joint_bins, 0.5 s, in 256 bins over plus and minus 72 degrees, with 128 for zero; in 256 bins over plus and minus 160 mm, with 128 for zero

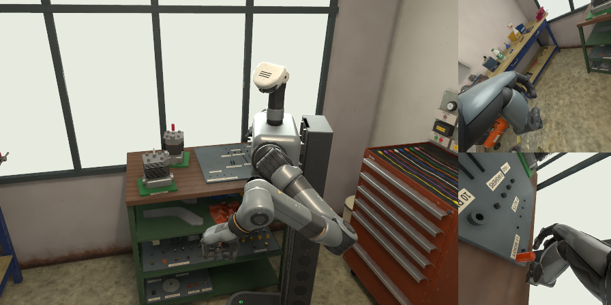R joints -25 55 61 44 91 -56 -100, 115 -891 46, 10 -48 -87, 99 -1 12, 14, tips 17 25 108, 26 67 109, 6 44 75, -13 40 67. L joints -47 36 78 139 98 -93 -20, 216 511 284, 0 0 -100, -98 19 0, 10, tips 18 -28 107, 26 -65 109, 6 -44 75, -13 -40 67. Torso joints 727. Camera 150 1247 957, 5 -90 -43, -100 -7 2

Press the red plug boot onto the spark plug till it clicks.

132 129 127 121 128 128 123 40 128 128 128 128 128 128 128 128 128 128 128 128 128 128 128 128 128 128 128 27 128 128 128 128 128 128 128 128 128 128 128 128 128
